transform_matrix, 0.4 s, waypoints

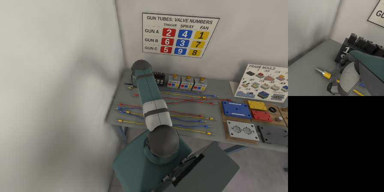R 676 -227 27, 25 23 -94, 68 -73 0, 12, tips 18 27 106, 17 66 108, 7 43 74. Base. Head -37 55. Camera -2 130 953, 46 -34 -82, -60 -80 0
matrix: 0.691 0.679 0.247 0.676 0.638 -0.734 0.233 -0.227 0.339 -0.003 -0.941 0.027; gripper: 0.012; thumb: 0.018 0.027 0.106; index: 0.017 0.066 0.108; middle: 0.007 0.043 0.074
base: 0.000 0.000 0.000
head: -0.638 0.961

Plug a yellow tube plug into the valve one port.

matrix: 0.680 0.692 0.243 0.686 0.650 -0.722 0.237 -0.216 0.339 -0.003 -0.941 -0.003; middle: 0.007 0.044 0.073
